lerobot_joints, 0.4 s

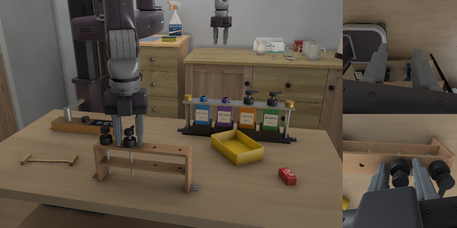R joints 63 55 26 65 0 34 11, 274 -612 120, 0 1 -100, -96 -28 0, 40. L joints 30 24 36 99 0 21 -130, 365 366 202, 0 0 -100, 99 -17 0, 39. Torso joints 845. Base. Camera 555 -1223 453, -25 89 -38, 96 27 -2
{"right_j1.pos": 63.3, "right_j2.pos": 55.3, "right_j3.pos": 25.8, "right_j4.pos": 64.8, "right_j5.pos": 0.1, "right_j6.pos": 34.3, "right_j7.pos": 10.6, "right_grip.pos": 43, "left_j1.pos": 30.4, "left_j2.pos": 23.9, "left_j3.pos": 35.5, "left_j4.pos": 98.8, "left_j5.pos": -0.1, "left_j6.pos": 21.5, "left_j7.pos": -130.2, "left_grip.pos": 41, "t1.pos": 845.5, "forward.pos": 0.0, "left.pos": 0.0, "turn_left.pos": 0.0}

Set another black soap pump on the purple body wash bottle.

{"right_j1.pos": 63.2, "right_j2.pos": 55.4, "right_j3.pos": 26.0, "right_j4.pos": 64.9, "right_j5.pos": -0.1, "right_j6.pos": 33.7, "right_j7.pos": 10.9, "right_grip.pos": 43, "left_j1.pos": 30.4, "left_j2.pos": 23.9, "left_j3.pos": 35.5, "left_j4.pos": 98.8, "left_j5.pos": -0.1, "left_j6.pos": 21.5, "left_j7.pos": -130.1, "left_grip.pos": 41, "t1.pos": 845.5, "forward.pos": 0.1, "left.pos": 0.0, "turn_left.pos": 0.0}
